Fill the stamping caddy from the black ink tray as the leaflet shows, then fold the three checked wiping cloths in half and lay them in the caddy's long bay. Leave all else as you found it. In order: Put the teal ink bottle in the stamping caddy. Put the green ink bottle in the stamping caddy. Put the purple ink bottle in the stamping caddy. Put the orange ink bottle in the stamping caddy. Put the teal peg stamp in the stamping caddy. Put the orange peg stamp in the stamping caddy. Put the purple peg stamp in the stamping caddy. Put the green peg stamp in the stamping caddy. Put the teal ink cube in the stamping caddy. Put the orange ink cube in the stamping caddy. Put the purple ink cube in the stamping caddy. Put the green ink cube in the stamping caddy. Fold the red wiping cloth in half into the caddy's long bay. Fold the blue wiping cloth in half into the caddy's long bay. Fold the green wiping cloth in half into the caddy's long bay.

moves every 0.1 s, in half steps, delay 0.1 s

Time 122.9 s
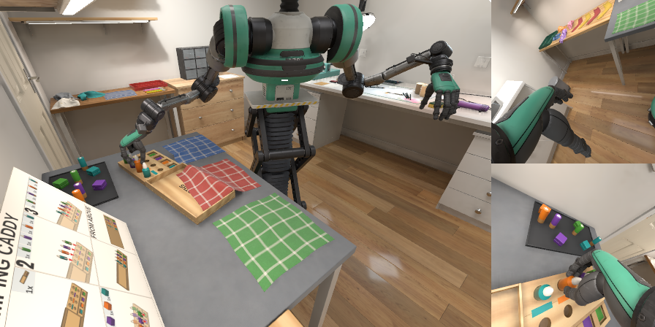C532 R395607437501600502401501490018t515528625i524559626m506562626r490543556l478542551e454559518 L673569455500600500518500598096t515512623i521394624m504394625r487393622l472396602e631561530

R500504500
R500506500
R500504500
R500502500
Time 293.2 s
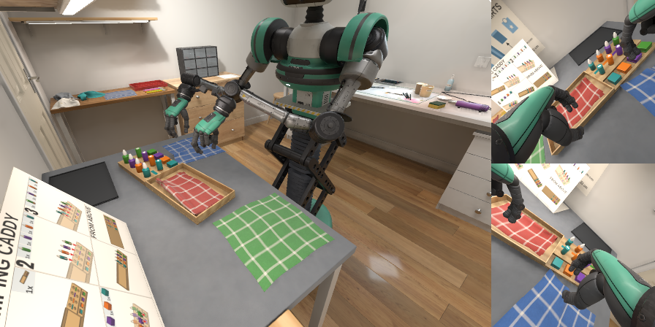C532 R432592473502600495434498425039t515519624i523574625m506574626r490540566l479539559e490572561 L464592436496600503585502553039t515480624i524426626m506426626r490460566l478461559e565570422

R489522581502506500500 L480524575500506500500e475494521
R489524581500508500500 L480524573500506500500e470480506
R489524581500508500500 L480522573500506502500e466472500
R490524579502506500500 L478522573502508502500e462470504
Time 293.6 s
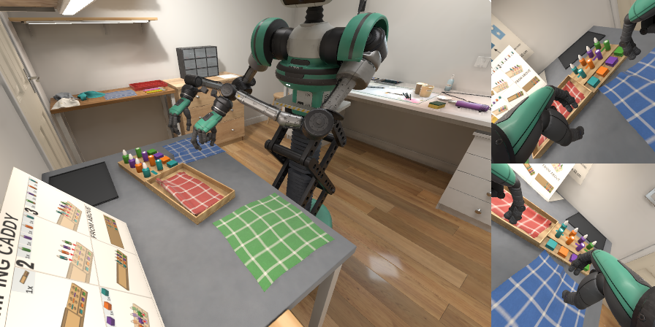C532 R429596490502600495430497428039t515519624i523574625m506574626r490540566l479539559e498571572 L460597452496600503587502549039t515480624i524426626m506426626r490460566l478461559e559569427

R490524579502506500500 L480524571502508500500e460468508
R490526575500506500500 L482524565e461466510
R490526569500506498500 L483524557500504500500e465466510
R493526554 L488524543e472472510
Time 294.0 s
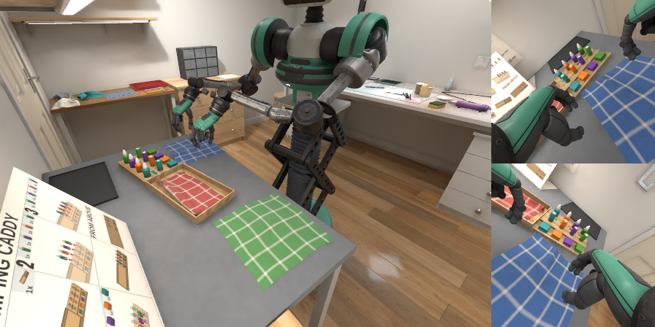C532 R427601506502600494427497432039t515519624i523574625m506574626r490540566l479539559e507569580 L456602467496600504589502545039t515480624i524426626m506426626r490460566l478461559e551562429

R494526540502502500500 L492524533e478478507
R496526528 L493526522502502502500e482482505
R495528522 L493528516e486484505
R495530516 L495528514e491492511
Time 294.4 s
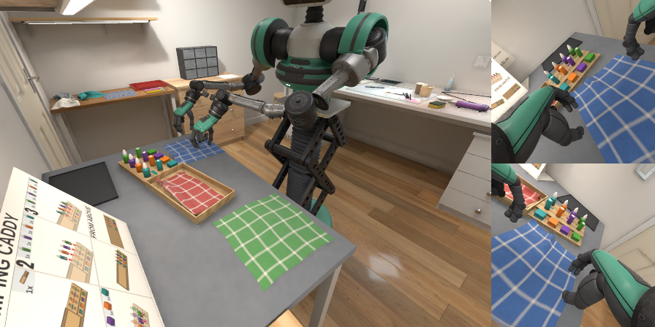C532 R426608516502600495426498433039t515519624i523574625m506574626r490540566l479539559e512569582 L454608475496600504590502544039t515480624i524426626m506426626r490460566l478461559e545556431

R497532514 L495528514
R499528512 L497526512
R498522508 L498520508
R498512504 L500512504
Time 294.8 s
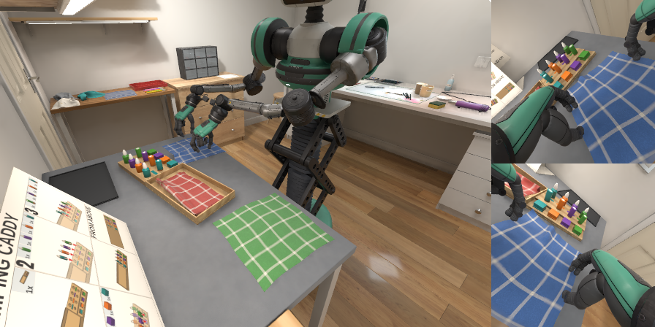C532 R425614519502600495426498433039t515519624i523574625m506574626r490540566l479539559e513569582 L453614478496600504590502543039t515480624i524426626m506426626r490460566l478461559e545557434

L500504502
hold
hold
R498504498 L500506498
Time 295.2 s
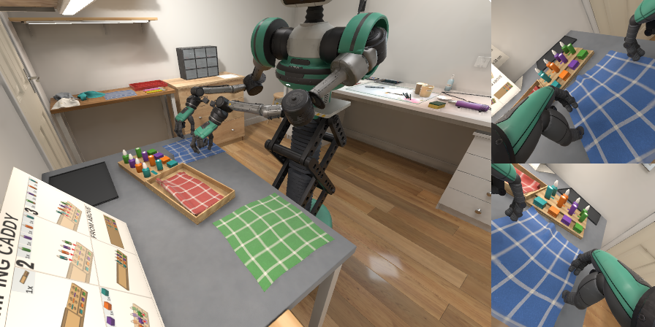C532 R425615519502600495426498433039t515519624i523574625m506574626r490540566l479539559e513569582 L453615478496600504590502544039t515480624i524426626m506426626r490460566l478461559e545557434

R494510494 L498510498
R492512492 L498514498
R494512492 L498514498
R496510496 L498512498
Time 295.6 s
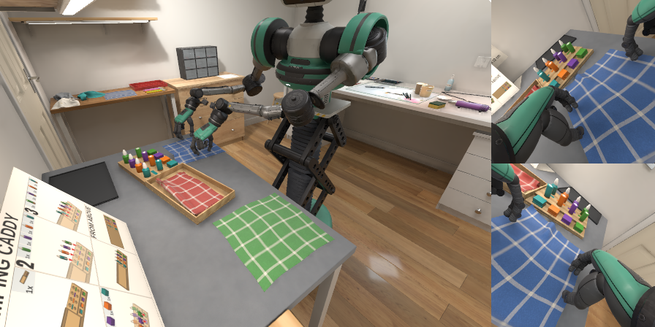C532 R423617518502600495426498433039t515519624i523574625m506574626r490540566l479539559e512570581 L452617478496600504590502544039t515480624i524426626m506426626r490460566l478461559e545557435

R496510496 L498508498
R498508498 L500508500
R500508500 L500508500
R500508500 L500506500
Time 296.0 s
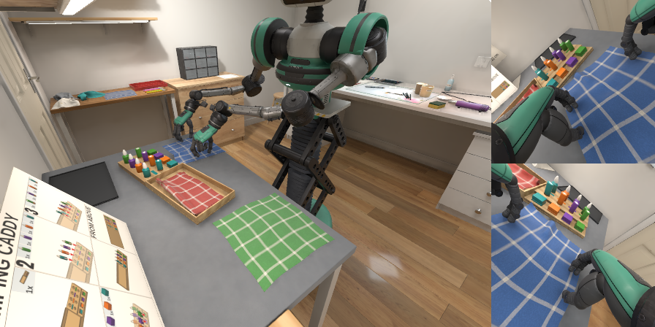C532 R423619518502600495426498433039t515519624i523574625m506574626r490540566l479539559e511570580 L452619478496600504590502544039t515480624i524426626m506426626r490460566l478461559e545558436

R500508500 L500504500
hold
L500502500
Rt500501500
Rm500501500
